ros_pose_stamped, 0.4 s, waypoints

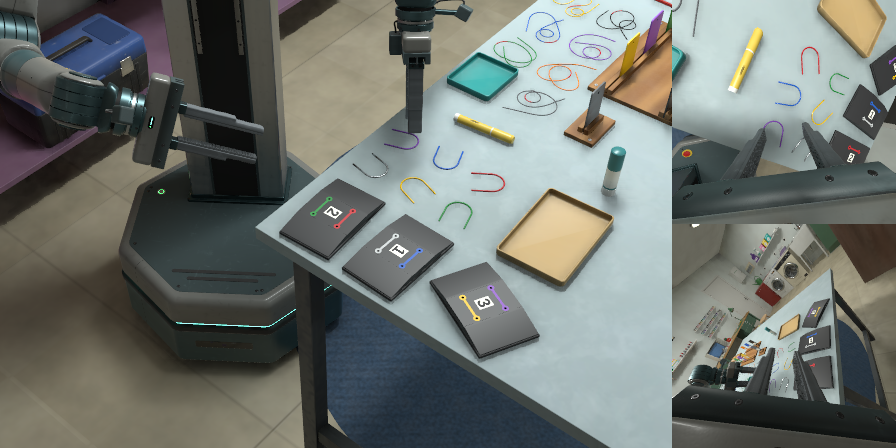R 596 174 222, -9 94 -34, 50 -25 -83, 33. L 324 423 58, 35 3 -94, 93 5 35, 67. Camera 1683 378 1159, -70 -5 -71, -6 100 -1
right_pose: {position: {x: 0.5958, y: 0.1737, z: 0.2221}, orientation: {x: -0.784, y: -0.236, z: -0.115, w: 0.563}}
right_gripper: {position: 0.0329}
left_pose: {position: {x: 0.3236, y: 0.4228, z: 0.0580}, orientation: {x: 0.678, y: 0.713, z: 0.134, w: 0.119}}
left_gripper: {position: 0.0670}

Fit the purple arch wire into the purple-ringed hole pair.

right_pose: {position: {x: 0.5964, y: 0.2311, z: 0.2191}, orientation: {x: -0.810, y: -0.165, z: -0.017, w: 0.563}}
right_gripper: {position: 0.0237}
left_pose: {position: {x: 0.3141, y: 0.4044, z: 0.0313}, orientation: {x: 0.800, y: 0.586, z: 0.104, w: -0.076}}
